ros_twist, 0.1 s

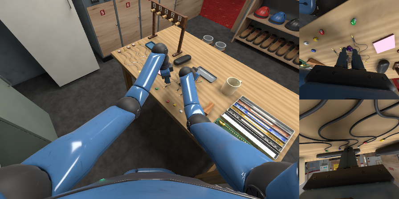R 766 -335 18, 56 -55 -62, 70 71 0, 4. L 654 -116 87, 6 -28 -96, 100 9 3, 20. Camera 101 0 686, 56 -1 -83, -1 -100 0

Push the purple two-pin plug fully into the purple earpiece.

right_twist: {linear: {x: 0.000, y: 0.006, z: 0.020}, angular: {x: 0.00, y: 0.00, z: 0.00}}
right_gripper: {position: 0.000}
left_twist: {linear: {x: 0.028, y: -0.019, z: 0.038}, angular: {x: -0.09, y: 0.00, z: 0.17}}
left_gripper: {position: 0.000}
